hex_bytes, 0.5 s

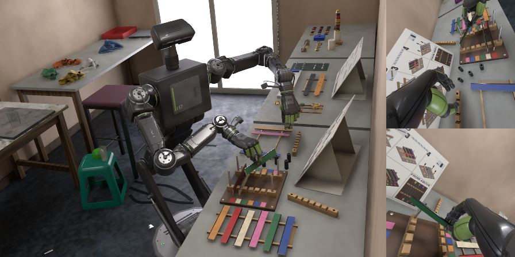R 151 909 1434, 28 91 -30, 67 -41 -62, 0, tips 15 38 124, 24 53 125, 6 52 125, -10 43 56, -22 42 51. L 324 887 1698, -7 98 18, -15 -19 97, 35, tips 15 -22 125, 24 -72 126, 7 -72 126, -10 -40 66, -21 -39 59. Base. Camera 1051, -6 45 89, 99 13 0

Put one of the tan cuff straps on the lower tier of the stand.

711695995B2D8D4531FFF800800800800800800800800800800800800800800800739C5BB7A90E779B09A20800800800800800800800800800800800800800800800800800800
